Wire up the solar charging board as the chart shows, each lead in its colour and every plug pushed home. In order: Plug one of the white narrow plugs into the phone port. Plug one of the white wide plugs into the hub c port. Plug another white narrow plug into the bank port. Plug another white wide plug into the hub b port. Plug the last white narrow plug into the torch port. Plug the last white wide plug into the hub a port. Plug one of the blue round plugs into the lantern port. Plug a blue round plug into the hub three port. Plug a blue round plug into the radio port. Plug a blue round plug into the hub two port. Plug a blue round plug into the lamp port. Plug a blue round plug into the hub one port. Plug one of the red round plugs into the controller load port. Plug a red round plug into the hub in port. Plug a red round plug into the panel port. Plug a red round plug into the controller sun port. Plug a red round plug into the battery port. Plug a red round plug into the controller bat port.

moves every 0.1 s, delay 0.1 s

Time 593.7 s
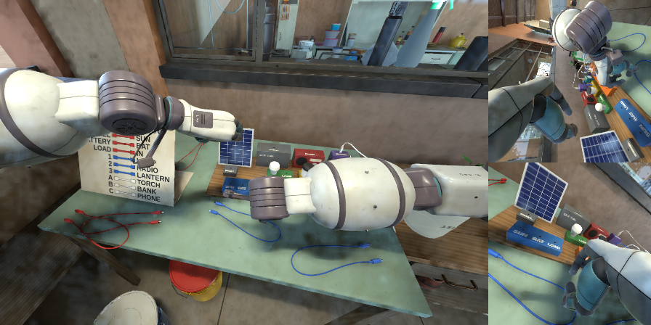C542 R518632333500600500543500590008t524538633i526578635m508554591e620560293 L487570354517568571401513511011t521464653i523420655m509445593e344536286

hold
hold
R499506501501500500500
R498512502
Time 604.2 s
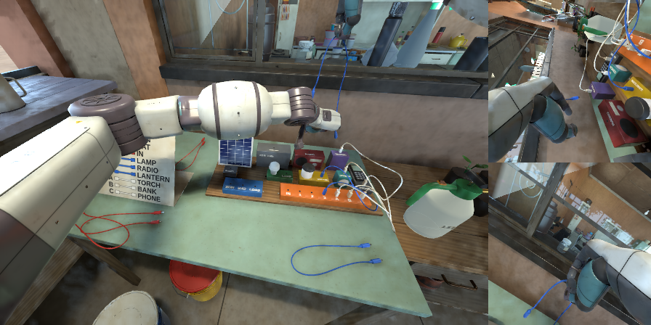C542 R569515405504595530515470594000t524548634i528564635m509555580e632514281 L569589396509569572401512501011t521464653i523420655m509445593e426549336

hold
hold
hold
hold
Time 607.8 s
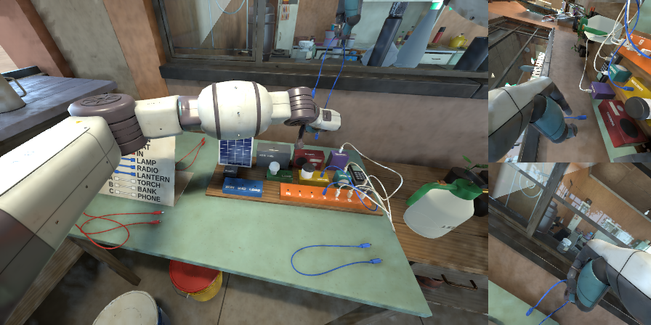C542 R569515405504595530515470594000t524548634i528564635m509555580e632514281 L569589396509569572401512501011t521464653i523420655m509445593e426549336

hold
hold
L505504502502500498500
L510508505504500496500
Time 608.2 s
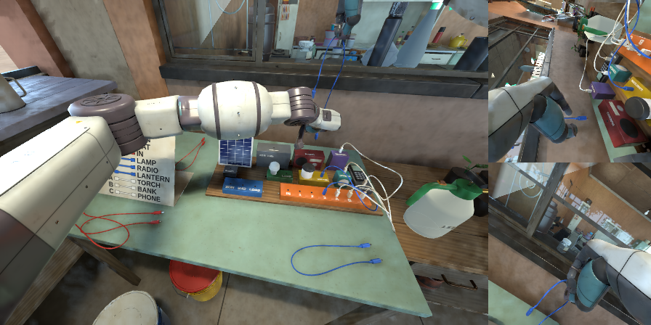C542 R569515405504595530515470594000t524548634i528564635m509555580e632514281 L569589396509569572401513501011t521464653i523420655m509445593e426550336

L512513508505500495500
L510513510505500494500
L507512511505500494500
L503509511505500495500
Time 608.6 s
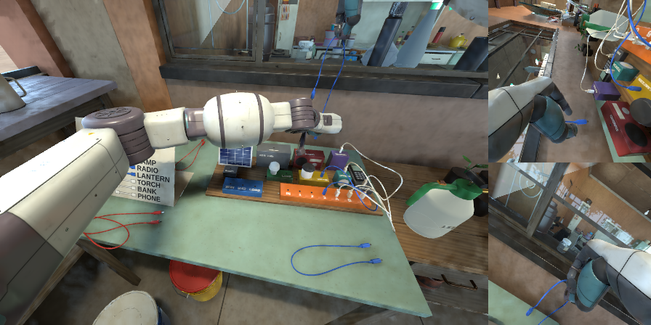C542 R569515405504595530515470594000t524548634i528564635m509555580e632514281 L573593399513564576402519502011t521464653i523420655m509445593e428557335

L501508510504500496500
L500506507503500497500
L501503504
L500502501
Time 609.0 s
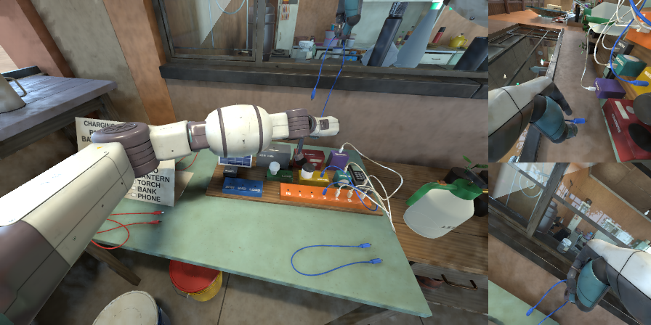C542 R569515405504595530515470594000t524548634i528564635m509555580e632514281 L574596403517559579403524503011t521464653i523420655m509445593e429565334

hold
hold
hold
hold
L498500501
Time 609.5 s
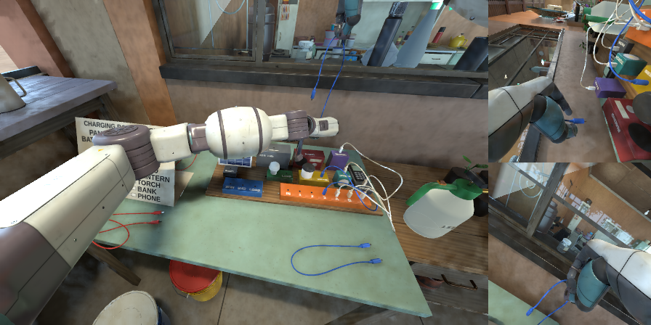C542 R569515405504595530515470594000t524548634i528564635m509555580e632514281 L574596403517559579403525503011t521464653i523420655m509445593e429566333

L497500501
hold
L499500500
hold
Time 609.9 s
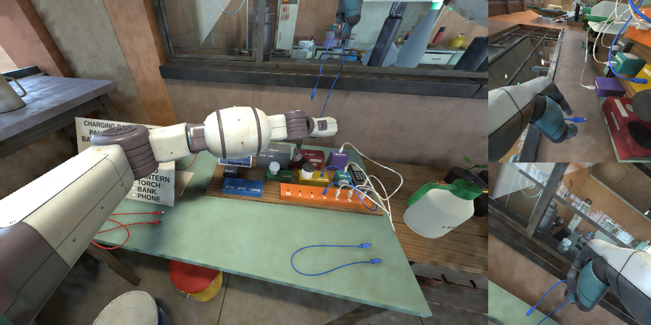C542 R569515405504595530515470594000t524548634i528564635m509555580e632514281 L574596403517559579403525503011t521464653i523420655m509445593e428566333

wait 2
L499501499t500496500i501505500
Lt500495500i501507500
Lt500495500i501507500
L500500500t500495500i501507500
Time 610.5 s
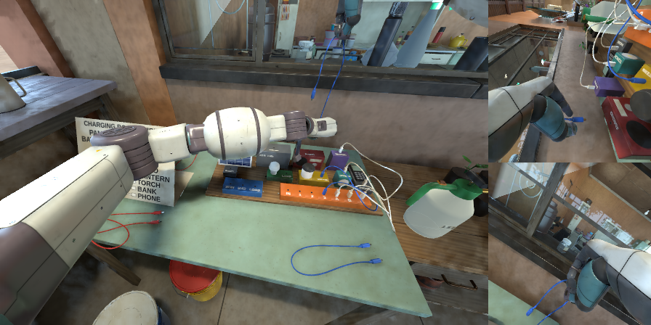C542 R569515405504595530515470594000t524548634i528564635m509555580e632514281 L573597403517559579403525503005t521461653i524425655m509445593e428566333

Lt500496500i501507500
Lt500496500i501507500
Lt500495500i501506499
Lt500495500i500504499
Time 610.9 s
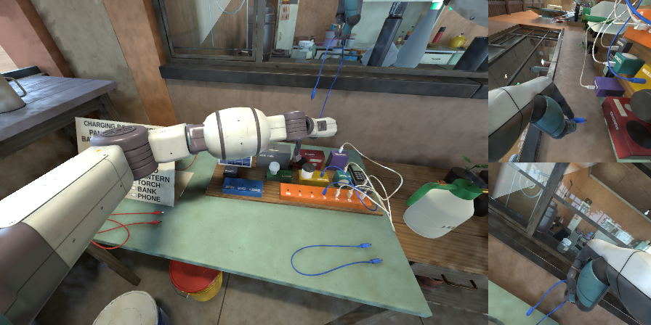C542 R569515405504595530515470594000t524548634i528564635m509555580e632514281 L573597403517559579403525503000t521456654i525433656m509445593e428567333

Lt500497499i500505499
Lt500493497i501509497m500500497
Lt501489497i502514496m500501496
Lt501488497i502512496
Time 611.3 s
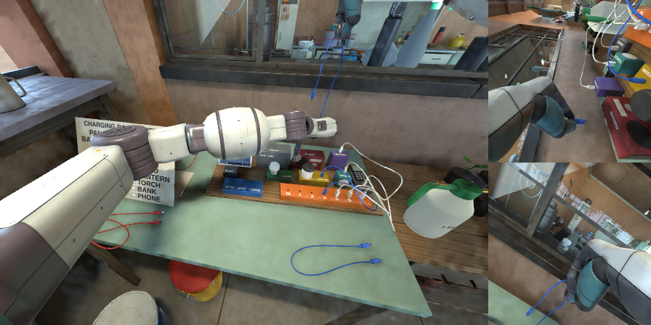C542 R569515405504595530515470594000t524548634i528564635m509555580e632514281 L573597403517559579403525503000t521457654i525437655m509446591e428567333

Lt502486496m500500496
Lt502487496i502511496m500500496
Lt502492498i501506498m500500499
Lt501501499i499491501m500500503
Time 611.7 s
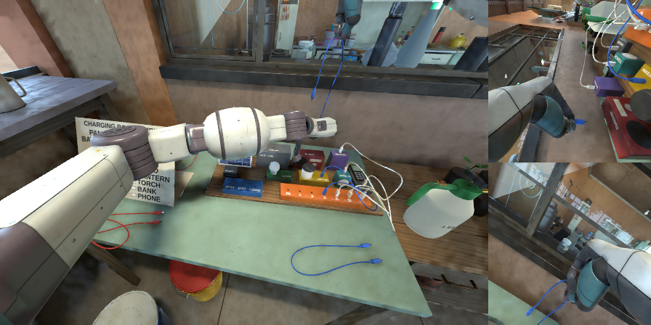C542 R569515405504595530515470594000t524548634i528564635m509555580e632514281 L573597403517559579403525503000t521456654i525436655m509446586e428567333

Lt501508500i498486500m500500506
Lt501509500i498483501m500499505
Lt500508500i498489499
Li500496499
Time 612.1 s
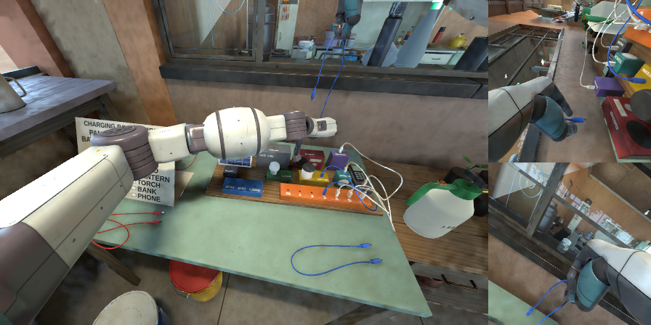C542 R569515405504595530515470594000t524548634i528564635m509555580e632514281 L573597403517559579403525503009t521463653i523420656m509446592e428567333

Lt500501500
hold
L500500501
hold
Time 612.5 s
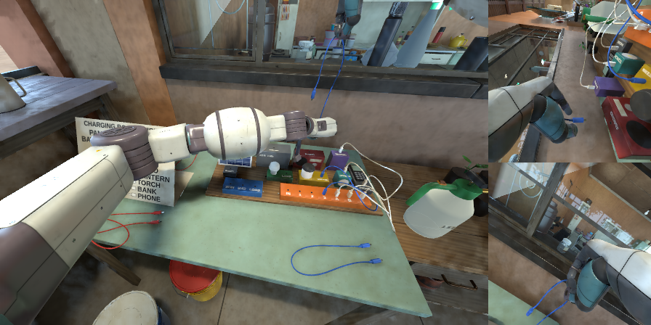C542 R569515405504595530515470594000t524548634i528564635m509555580e632514281 L573597403517559579403525503012t521465653i524419654m509445593e428567333

hold
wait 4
L499500501t500496500i500502500
L498500501t500494500i500503501
L498500501
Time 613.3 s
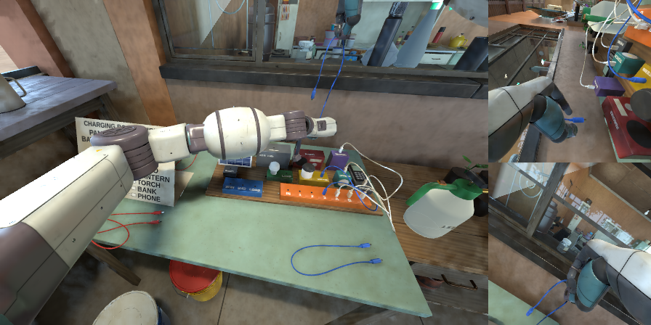C542 R569515405504595530515470594000t524548634i528564635m509555580e632514281 L573597404517559579403525503008t522462653i524421655m509445593e427566333

Lt500495500i500505500
Lt500495500i501507500
Lt500495500i501507500
Lt500495500i501506500
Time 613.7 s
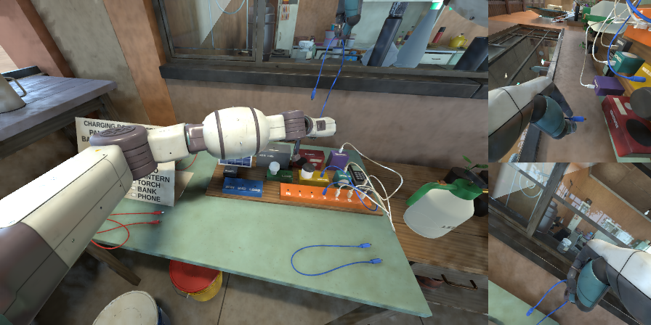C542 R569515405504595530515470594000t524548634i528564635m509555580e632514281 L573597404517559579403525503000t522456653i524426655m509445593e427566333

Lt500495500i501507500
Lt500495500i501506500
Lt500497499i500504498
Lt500491497i501510497m500501497
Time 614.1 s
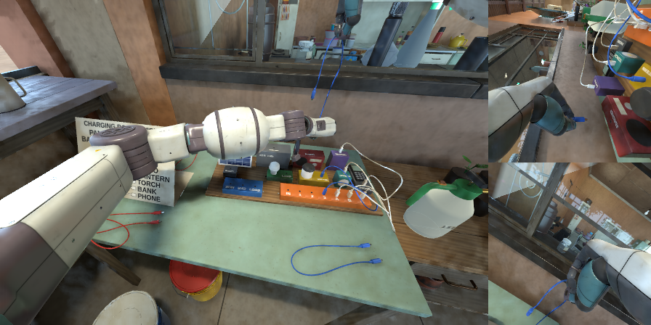C542 R569515405504595530515470594000t524548634i528564635m509555580e632514281 L573597404517559579403525503000t522453654i525431656m509445593e427566333

Lt501488496i502513496m500501496
Lt501488497
Lm500500496
R500510501 L500506501498500501500m500500496
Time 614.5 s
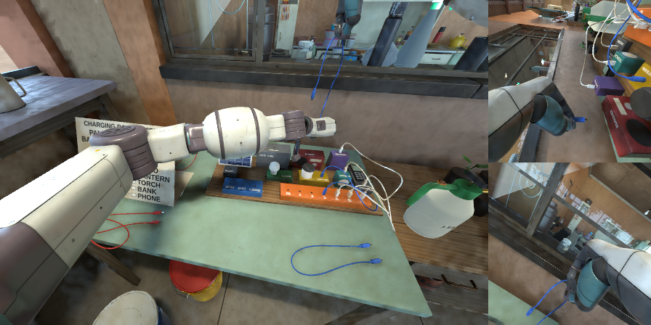C542 R569515405504595530515470594000t524548634i528564635m509555580e632514281 L573597404517559579403525503000t521453654i525432656m509446589e427566333

R500523501 L500514502496500502500t501487496i502513496m500500496e503494502
R500533502 L500519502495500503500m500500496e504493502
R501533502 L500520503495500503500m500500496e505494502
R500527501 L500517502495500503500m500500496
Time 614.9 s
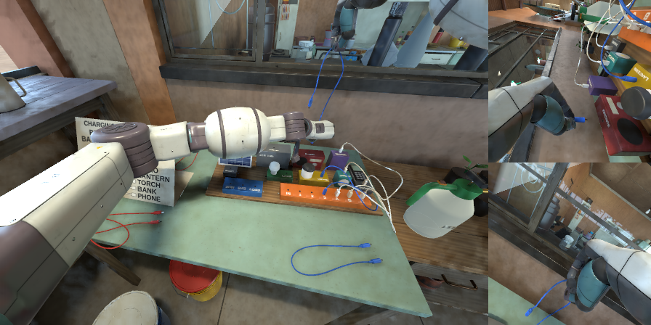C542 R569524406504595530515470594000t524548634i528564635m509555580e633518281 L573602404515563576402522502000t521453654i525432656m509446583e428565334

R500519500 L500515501496500502500
R500511499 L500510500497500502500m500499498
R500509499 L500509499498500502500
R500505500 L500504500
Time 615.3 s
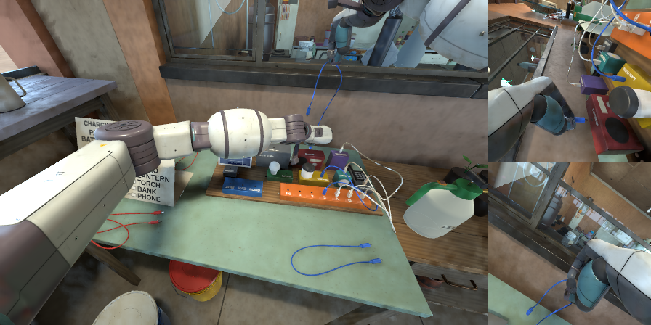C542 R569532406504595530515470594000t524548634i528564635m509555580e635522280 L572608405513567573402519501000t521453654i525432656m509445580e430564334

L500502500499500500500m500499499
hold
hold
hold
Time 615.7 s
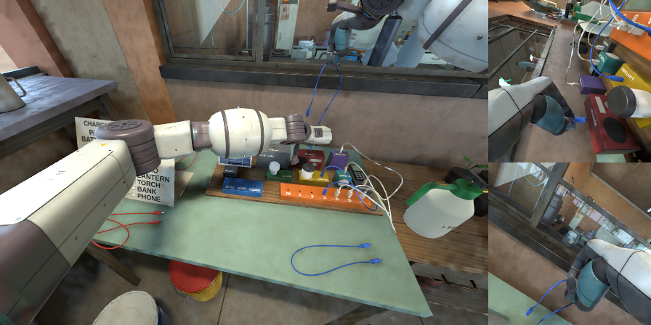C542 R569533406504595530515470594000t524548634i528564635m509555580e635523280 L572609404513568572402518500000t521453654i525432656m509444579e431563334

hold
L500501499
L500502498501500500500
L499503497
L499502497501500499500
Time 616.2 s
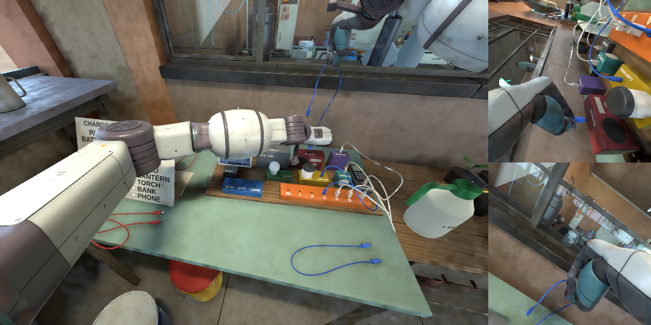C542 R569533406504595530515470594000t524548634i528564635m509555580e635523280 L572610404513568573402518501000t521453654i525432656m509444579e431564334

L500502499
hold
L501502501
L501503502
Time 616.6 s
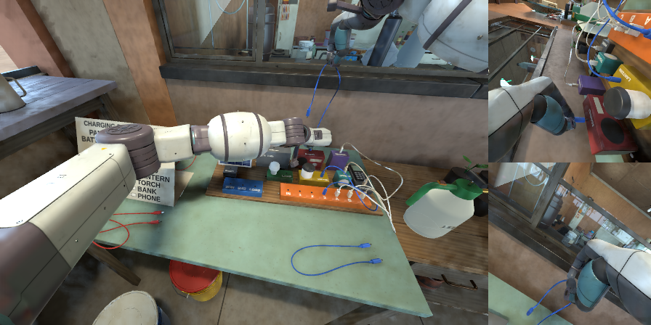C542 R569533406504595530515470594000t524548634i528564635m509555580e635523280 L572610404514567573402519501000t521453654i525432656m509444579e430566334

L502504503
L502503503
L501503501
L499504499
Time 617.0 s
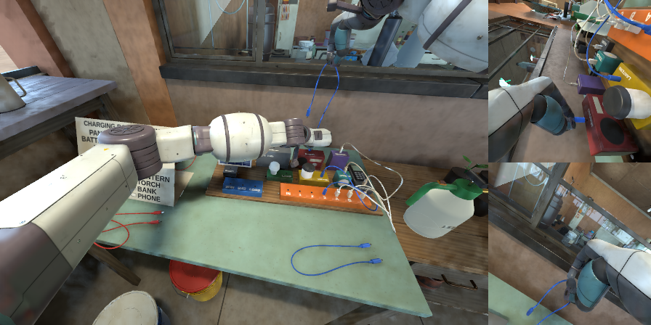C542 R569533406504595530515470594000t524548634i528564635m509555580e635523280 L573611405514567573402519501000t521452654i525432656m509444579e431566334

L498504498500500498500
L497505498500500497500
hold
hold
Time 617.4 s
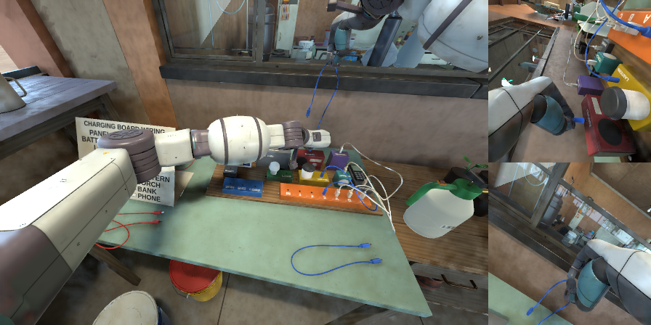C542 R569533406504595530515470594000t524548634i528564635m509555580e635523280 L573612404516567573402522501000t520452654i525432656m509444579e430569333

hold
hold
L499505501499500499500t503486496i502515495
L498507501498500497500t503485495i503517494
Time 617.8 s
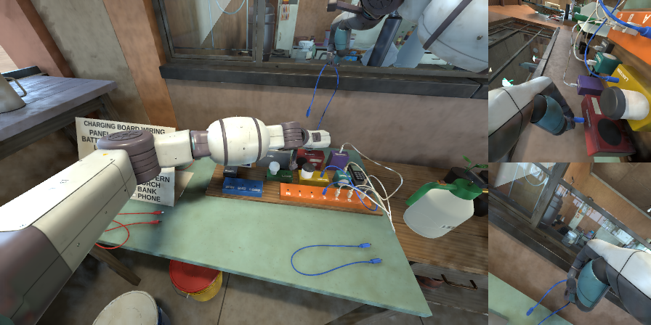C542 R569533406504595530515470594000t524548634i528564635m509555580e635523280 L573612404516566573402522501000t520452654i525432656m509444579e429569333

L497509502t503484495
L498510502499500498500
L498511502
L498512501499499499500
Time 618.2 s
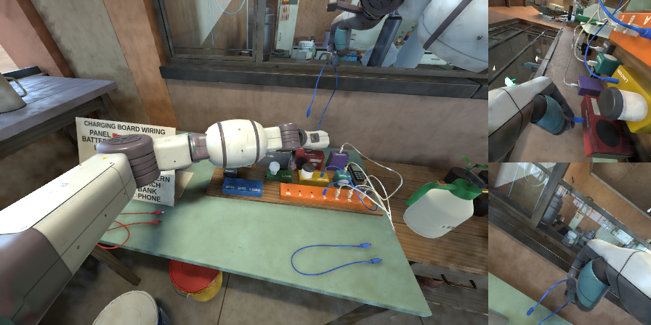C542 R569533406504595530515470594000t524548634i528564635m509555580e635523281 L573613404519567572403526501000t518450653i525431656m509444579e429572332

L498512502
L497512502499499499500
L497510503499500499500
L497508502499500499500
